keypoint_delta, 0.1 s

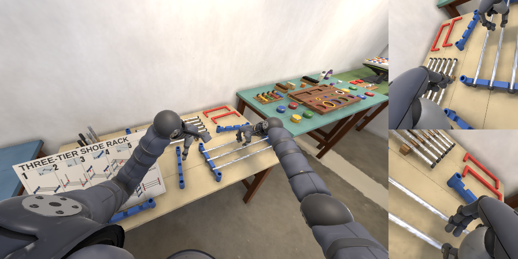R 258 563 512, 0 100 0, -39 1 92, 16, tips 16 32 123, 23 63 124, 6 64 124, -10 40 65, -22 39 58. L -14 433 370, 0 100 0, -40 0 -92, 96, tips 15 12 123, 21 -106 124, 4 -106 125, -13 -107 122, -28 -104 102. Base. Head 24 43. Camera 648, 0 68 74, 100 0 0

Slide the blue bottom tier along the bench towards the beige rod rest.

R500503500503501494497501508t499495501i500504501m500502501r500500502l501500501 L500500500
